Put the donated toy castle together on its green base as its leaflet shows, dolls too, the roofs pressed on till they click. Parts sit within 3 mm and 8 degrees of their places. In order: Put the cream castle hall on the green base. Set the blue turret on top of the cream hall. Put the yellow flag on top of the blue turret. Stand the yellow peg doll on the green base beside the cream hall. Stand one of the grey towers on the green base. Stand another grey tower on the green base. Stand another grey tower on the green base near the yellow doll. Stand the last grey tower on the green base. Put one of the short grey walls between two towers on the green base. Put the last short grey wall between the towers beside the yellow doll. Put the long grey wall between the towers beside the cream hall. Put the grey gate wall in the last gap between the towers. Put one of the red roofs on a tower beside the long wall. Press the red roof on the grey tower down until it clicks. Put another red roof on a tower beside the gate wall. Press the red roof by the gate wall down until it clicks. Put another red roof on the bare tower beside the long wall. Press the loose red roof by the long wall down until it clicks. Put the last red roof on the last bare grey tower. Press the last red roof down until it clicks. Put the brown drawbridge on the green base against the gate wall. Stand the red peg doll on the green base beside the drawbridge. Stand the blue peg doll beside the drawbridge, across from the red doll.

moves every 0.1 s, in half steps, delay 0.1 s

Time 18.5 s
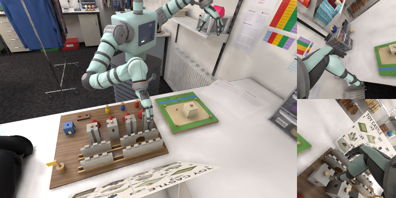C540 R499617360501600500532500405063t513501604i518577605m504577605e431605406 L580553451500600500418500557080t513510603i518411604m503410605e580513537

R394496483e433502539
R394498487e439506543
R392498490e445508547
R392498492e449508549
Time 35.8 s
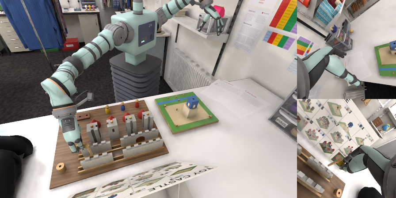C540 R451610317501600500533500406000t513530605i518542606m503541606e415584405 L580553450500600500418500557080t513510603i518411604m503410605e580513537

R608480522500498500500
R608482526
R606482531500498498500
R606480535e546504481
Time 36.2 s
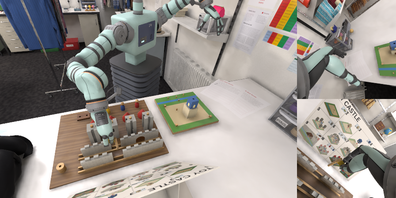C540 R474607321500600500534500406000t513530605i518542606m503541606e423583401 L580553451500600500418500557080t513510603i518411604m503410605e580513537

R603480541500496498500e548508483
R599480547
R597482553
R593480557498498500500
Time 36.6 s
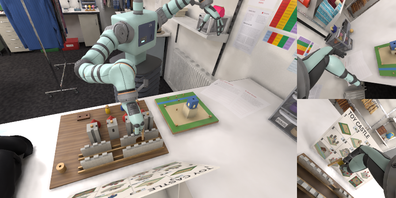C540 R497603330501600500535500406000t513530605i518542606m503541606e432583397 L580553451500600500418500557080t513510603i518411604m503410605e580513537

R591480563
R587482567
R583482571
R581480575502498500500
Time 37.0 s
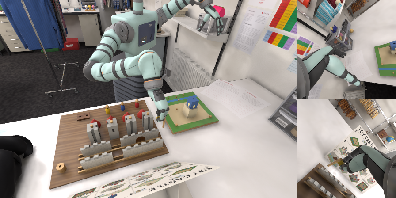C540 R517600343500600499536499407000t513530605i518542606m503541606e443583394 L580553451500600500418500557080t513510603i518411604m503410605e580513537

R577480579500496500500e560504495
R573482583e560504497
R569482585e560500499
R567482589502498500500
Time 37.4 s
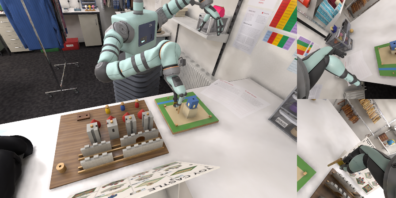C540 R534597360500600499537499407000t513530605i518542606m503541606e455583392 L580553451500600500418500557080t513510603i518411604m503410605e580513537

R567484589
R567486589500498500500
R563486585
R557488577e566492513
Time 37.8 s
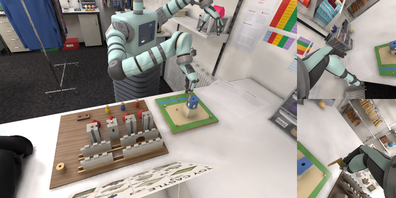C540 R547594377500600499538499408000t513530605i518542606m503541606e470581393 L580553451500600500418500557080t513510603i518411604m503410605e580513537

R545494563
R531502546502498500500
R516508524
R504512508
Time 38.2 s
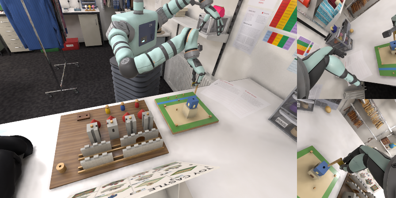C540 R557594390500600499539499408000t513530605i518542606m503541606e481579395 L581553451500600500418500557080t513510603i518411604m503410605e580512537

R498508504
hold
hold
hold
R500508504496500500500m501496498
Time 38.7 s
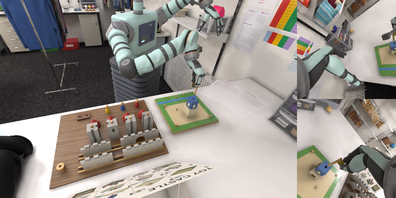C540 R558596391500600499539500408000t513530605i518542606m503541606e482580396 L580553451500600500418500557080t513510603i518411604m503410605e580512537

R500520504494500500500
R500522502494500502500
R500518502
R500510502498500500500
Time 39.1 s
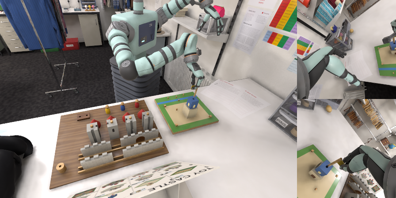C540 R558600391499600496539497408000t513530605i518542606m504540606e481583396 L580553451500600500418500557080t513510603i518411604m503410605e580513537

R500506504
R500504504
R498504504
R498504504
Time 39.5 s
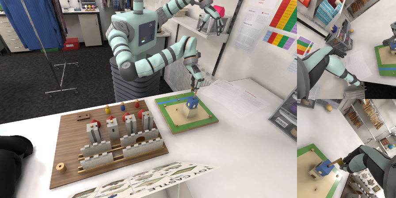C540 R559603391499600495539496408000t513530605i518542606m504540606e481584397 L580553451500600500418500557080t513510603i518411604m503410605e580513537

R498504502
hold
R500498504
R500496504
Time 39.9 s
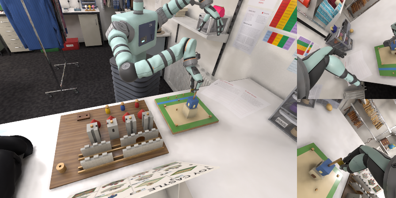C540 R558604391499600495539496408000t513530605i518542606m504540606e481585397 L580553451500600500418500557080t513510603i518411604m503410605e580513537

hold
hold
R498504504t500506498i499497499m500497498
R498510504
R498512502500500498500t500505499i500497499m500498499
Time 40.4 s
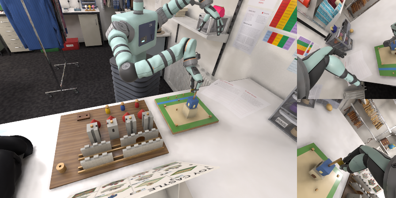C540 R558605391499600495539496408000t513530605i518543606m504540606e481585397 L580553451500600500418500557080t513510603i518411604m503410605e580512537

R496510502502500496500i500497499
R496506502502500494500t500504499
R494504502502500492500
R494502500502500492500
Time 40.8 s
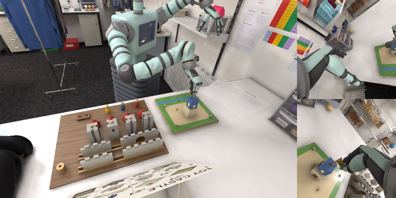C540 R558607391502600497539496408000t513530605i518543606m504541606e479588397 L580553451500600500418500557080t513510603i518411604m503410605e580513537

R496498500502500494500
Ri500498500
hold
hold
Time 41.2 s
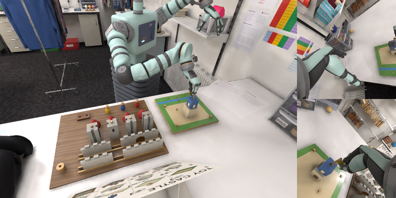C540 R557608390506600498539496408000t513529605i518543606m504541606e476589397 L580553451500600500418500557080t513510603i518411604m503410605e580513537

Rt500503499i500499500m500498499
Rt500501500i500501500m500499500
Rt500499500m500501500
Ri500501500m500502500
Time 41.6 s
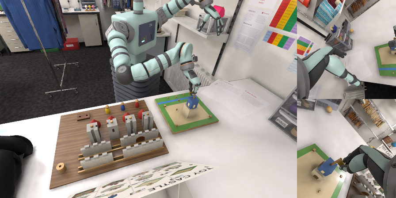C540 R558608390506600498539496408000t513529605i518542606m504541606e476589397 L580553451500600500418500557080t513510603i518411604m503410605e580513537

Rt500498500i500502501m500503500
Rt500498500i500503501m500503500
R498496504t500495500i500507500m500507500
Rt500491500i499508499m500514500
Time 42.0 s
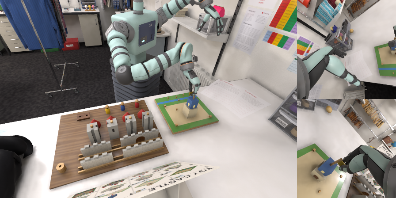C540 R558608390506600498539496408005t513527605i518545606m504543606e476589397 L580553451500600500418500557080t513510603i518411604m503410605e580513537

Rt500487499i500516499m500513499
Rt500484499i500519499m500513499
Rt500489500i500515500m500513500
Rt500496500i500508500
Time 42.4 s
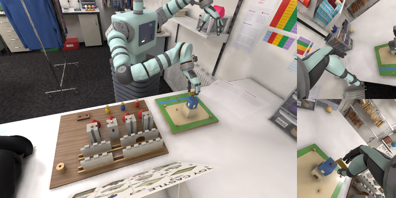C540 R557608391506600498539496408028t513516605i518557606m504556605e476589397 L580553451500600500418500557080t513510603i518411604m503410605e580513537

Rm500506500
Rt500502500
Rt500501500
hold
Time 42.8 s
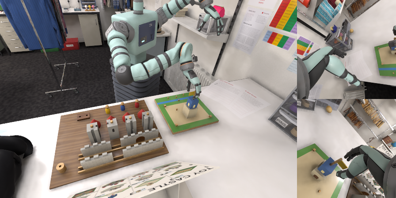C540 R557608390506600498539496408046t513510605i518568606m504568605e476589397 L580553451500600500418500557080t513510603i518411604m503410605e580513537

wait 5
R500494504
R500490504e506504502
R498478502
R496466502500498500500
R488448498500490500500
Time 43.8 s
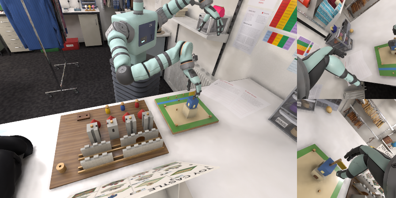C540 R557607391506600498539496408045t513510605i518568606m504568605e477589397 L580553451500600500418500557080t513510603i518411604m503410605e580513537

R476438490500482502500
R452458475500476502500
R428486465500470500500e416512491
R415508459498468500500e398528499
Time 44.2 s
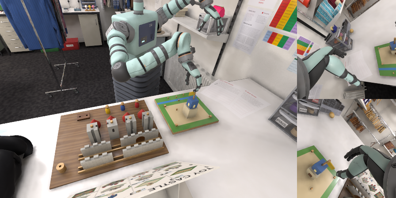C540 R552596387506600499550496414045t513510605i518568606m504568605e470584394 L581553451500600500418500557080t513510603i518411604m503410605e580513537

R409522457498466502500e390530508
R405528461500464502500e388530518
R402528467500464502500e392526526
R402530477498464504500e400526533
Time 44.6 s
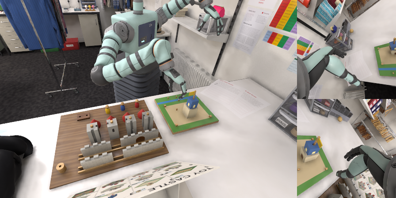C540 R532600378506600500571496430045t513510605i518568606m504568605e446590395 L580553450500600500418500557080t513510603i518411604m503410605e580513537

R402532483498464504500e409528541
R400532489500464504500e419532547
R400532497500464504500
R400534507500464504500
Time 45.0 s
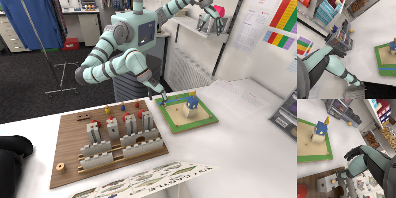C540 R510608373505600500587496452045t513510605i518568606m504568605e425596404 L580553451500600500418500557080t513510603i518411604m503410605e580513537

R400534513500464504500e439530557
R402532521500464504500e447528557
R404532529500464504500e449522557
R405532537500462504500e451516559
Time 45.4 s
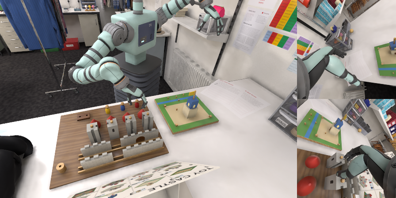C540 R488615375504600500597496477045t513510605i518568606m504568605e411603417 L580553451500600500418500557080t513510603i518411604m503410605e580513537

R405532545500462504500e453510559
R409532551502464504500e455506561
R413532555502464504500e459502559
R417530557500464504500e463498557
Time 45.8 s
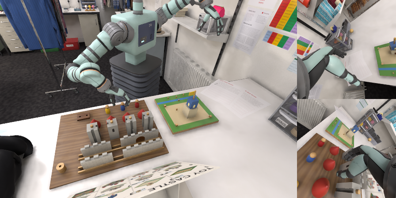C540 R467622383503600500600497504045t513510605i518568606m504568605e400606431 L580553451500600500418500557080t513510603i518411604m503410605e580513537

R423530557502466504500e467496556
R439528547502472504500
R459528535502480502500
R480526520502490502500
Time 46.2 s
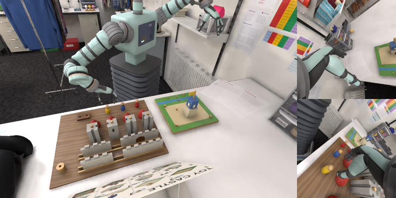C540 R451629394501600499596499528045t513510605i518568606m504568605e393606444 L580553451500600500418500557080t513510603i518411604m503410605e580513537

R494522508
R500512504
hold
hold
